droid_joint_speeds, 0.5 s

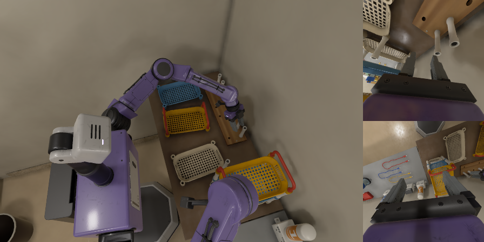R joints 155 36 67 90 16 -142 107, 390 -167 1399, 0 0 -100, 0 100 0, 94. L joints 113 42 41 75 -22 -51 -40, 642 257 1007, 26 -42 -87, 84 54 -1, 40. Torso joints 834. Base. Camera 292 -225 2051, 5 47 -88, 99 -15 -2

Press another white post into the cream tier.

[0.00, 0.00, 0.00, 0.00, 0.00, 0.00, 0.00, 0.00, -0.24, -0.04, 0.09, -0.47, 0.19, -0.19, -0.17, 0.58, 0.000, 0.000, 0.000, 0.000]
